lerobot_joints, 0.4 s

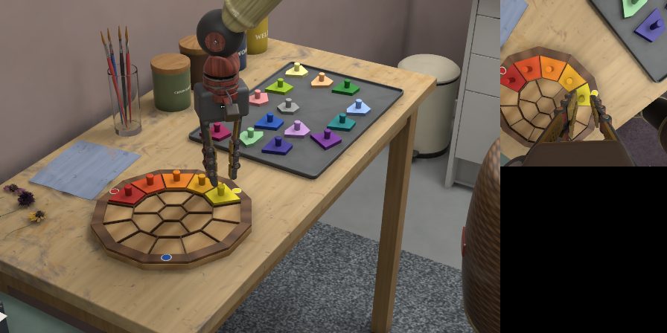R joints -1 28 28 82 0 41 62, 661 13 924, 1 0 -100, -87 -49 -1, 27. Torso joints 263. Base. Camera 339 1233 1721, 18 -83 -53, -98 -21 0
{"j1.pos": -1.1, "j2.pos": 28.1, "j3.pos": 27.5, "j4.pos": 82.2, "j5.pos": -0.2, "j6.pos": 41.1, "j7.pos": 62.0, "grip.pos": 20, "t1.pos": 263.2, "forward.pos": 0.0, "left.pos": 0.0, "turn_left.pos": 0.0}

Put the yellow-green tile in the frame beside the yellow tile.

{"j1.pos": 6.1, "j2.pos": 27.0, "j3.pos": 27.1, "j4.pos": 82.4, "j5.pos": 0.3, "j6.pos": 42.5, "j7.pos": 36.5, "grip.pos": 20, "t1.pos": 263.2, "forward.pos": 0.0, "left.pos": 0.0, "turn_left.pos": 0.0}
